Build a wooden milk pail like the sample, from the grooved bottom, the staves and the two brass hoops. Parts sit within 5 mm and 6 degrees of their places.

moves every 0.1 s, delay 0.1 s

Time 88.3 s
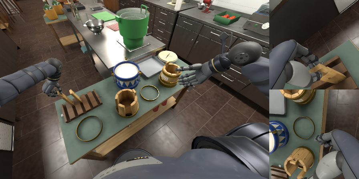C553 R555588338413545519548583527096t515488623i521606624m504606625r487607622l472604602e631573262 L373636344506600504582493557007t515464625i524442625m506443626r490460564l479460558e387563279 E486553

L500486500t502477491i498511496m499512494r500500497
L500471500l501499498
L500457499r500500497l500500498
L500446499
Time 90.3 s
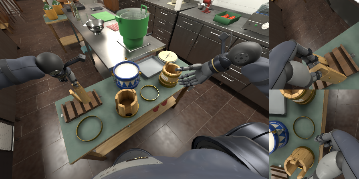C553 R555588338413545519548583527096t515488623i521606624m504606625r487607622l472604602e632573262 L423606336502600494546493411007t515464624i523442625m507443626r490457556l478458551e373542263 E486553

L541515494500539499500e501505502
L540516495500539499500e503505506
L540516494500540499500e506506509
L540515495500540499500e509504513
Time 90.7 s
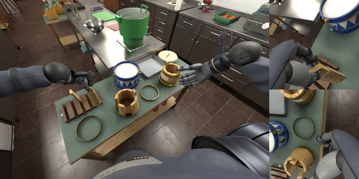C553 R555588338413545519548583527096t515488623i521606624m504606625r487607622l472604602e631573262 L440613334498600493488493401007t515464624i523442625m507443626r490457556l478458551e375545266 E486553

L540516494500539500500e512505517
L540514495500539500500e514503520
L540516494500539499500e518505523
L535518495500534499500
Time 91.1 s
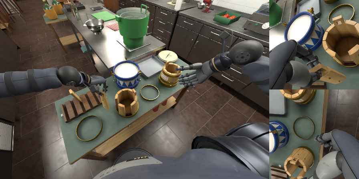C553 R555587338413545519548583527096t515488623i521606624m504606625r487607622l472604602e631573262 L458619331494600495435493424007t515464624i523442625m507443626r490457556l478458551e381546274 E486553

L527520496500527500500
L516519498500516500500
L506517499500506500500
L500511500
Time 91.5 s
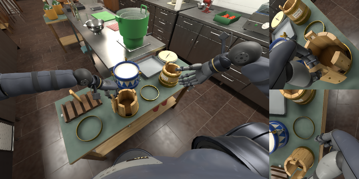C553 R555588338413545519548583527096t515488623i521606624m504606625r487607622l472604602e631573262 L467627330493600497414493450007t515464624i523442625m507443626r490457556l478458551e386551280 E486553

hold
hold
hold
hold
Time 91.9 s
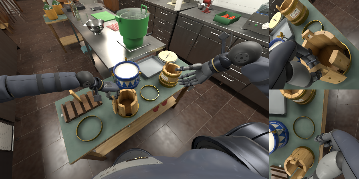C553 R555588338413545519548583527096t515488623i521606624m504606625r487607622l472604602e631573262 L467629330493600497414493450007t515464624i523442625m507443626r490457556l478458551e386552280 E486553

L502500500500501499500
L503500501
L505499502501502498500
L505499502
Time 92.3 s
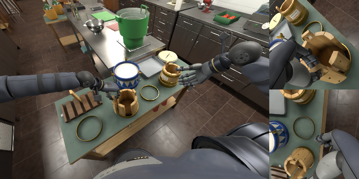C553 R555588338413545519548583527096t515488623i521606624m504606625r487607622l472604602e631573262 L468629330494600497413494451007t515464624i523442625m507443626r490457556l478458551e387553281 E486553

L505500502501501498500
L505500502501501498500
L505500501500502498500
L503502501500501499500
